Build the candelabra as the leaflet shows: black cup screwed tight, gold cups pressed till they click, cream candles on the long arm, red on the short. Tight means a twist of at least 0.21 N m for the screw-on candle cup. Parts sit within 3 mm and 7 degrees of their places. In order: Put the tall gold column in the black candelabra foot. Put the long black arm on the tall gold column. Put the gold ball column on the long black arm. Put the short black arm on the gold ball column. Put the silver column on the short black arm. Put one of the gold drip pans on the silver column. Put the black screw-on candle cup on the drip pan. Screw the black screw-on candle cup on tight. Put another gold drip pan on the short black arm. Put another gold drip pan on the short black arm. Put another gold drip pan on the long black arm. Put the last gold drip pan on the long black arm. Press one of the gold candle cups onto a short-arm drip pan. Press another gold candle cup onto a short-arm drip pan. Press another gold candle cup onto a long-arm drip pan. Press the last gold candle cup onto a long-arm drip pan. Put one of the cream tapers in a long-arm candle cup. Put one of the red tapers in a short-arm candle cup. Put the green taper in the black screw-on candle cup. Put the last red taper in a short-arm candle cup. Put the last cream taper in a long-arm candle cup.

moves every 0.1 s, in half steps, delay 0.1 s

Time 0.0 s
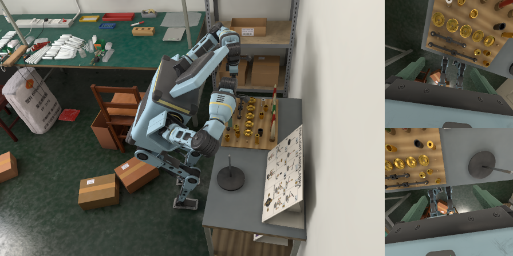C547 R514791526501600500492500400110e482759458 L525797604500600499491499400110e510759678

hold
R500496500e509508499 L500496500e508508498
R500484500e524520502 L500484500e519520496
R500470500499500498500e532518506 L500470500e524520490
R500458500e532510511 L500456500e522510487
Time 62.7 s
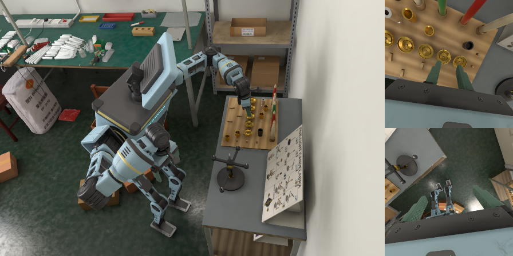C547 R444760429501600500443500418110e383736392 L543827565519598494491496401037e493770635

L555522588502492512500
L555520586503492510500
L553522586503492510500
L553522586503492510500
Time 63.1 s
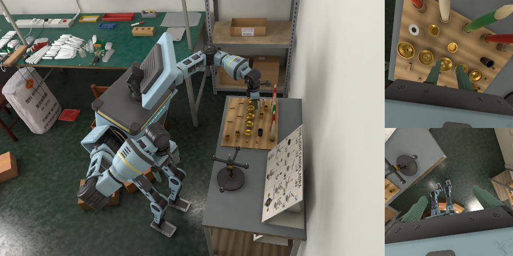C547 R444760429501600500443500418110e383736392 L555831584510599496497497400037e492770636

L553524584503494508500
L552524580503494508500
L543522568501494506500
L533520551501496504500
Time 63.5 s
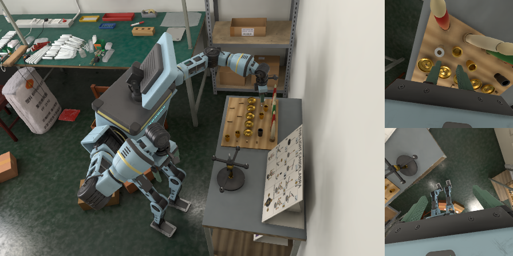C547 R444760429501600500443500418110e383736392 L567837602503600498502498400037e495772633

L520516529
L508514513
hold
hold
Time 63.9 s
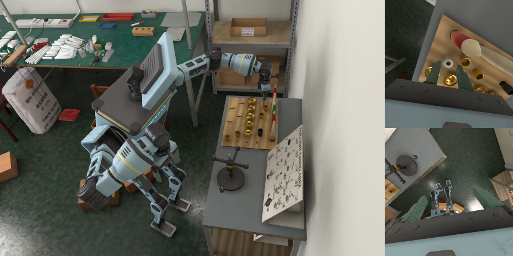C547 R444760429501600500443500418110e383736392 L572841610501600499504499400037e497773629

hold
hold
L500510500
L500520500
L500534500
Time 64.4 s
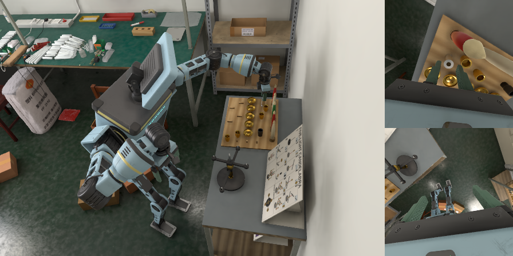C547 R444760429501600500443500418110e383736392 L572842610501600499504499400037e497774629

L498542500
L498540500
L500534500
L502524500
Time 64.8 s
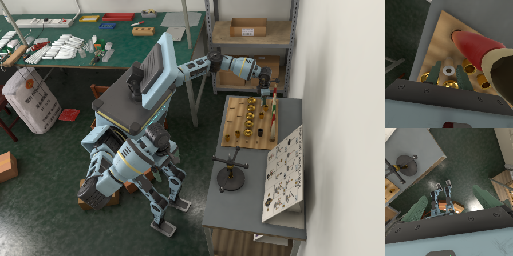C547 R445760429501600500443500418110e383736392 L571849610501600499504499400037e498776628

L500518500
hold
L500504500
hold
